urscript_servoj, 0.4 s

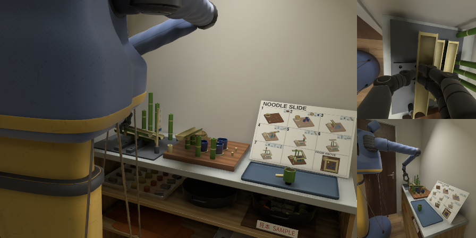R joints 90 7 -117 108 -66 -24 -159, 646 110 918, 27 2 -96, 94 -21 26, 0, tips 0 -11 176, 15 11 178, -15 11 178. Torso joints 870. Base. Camera -751 -500 1341, 94 22 -24, 23 -97 3
servoj([1.5643, 0.1266, -2.0358, 1.8859, -1.1495, -0.4232, -2.7715])
rq_move(255)
set_thumb([0.000, -0.011, 0.176])
set_index([0.015, 0.011, 0.178])
set_middle([-0.015, 0.011, 0.178])
set_torso([0.870])
set_base([0.000, 0.000, 0.0000])

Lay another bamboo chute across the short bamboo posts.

servoj([1.6825, 0.1471, -1.9487, 1.9718, -1.2388, -0.3108, -2.7008])
set_thumb([0.000, 0.002, 0.170])
set_index([0.015, 0.000, 0.173])
set_middle([-0.015, 0.001, 0.173])
set_base([0.000, 0.000, 0.0001])
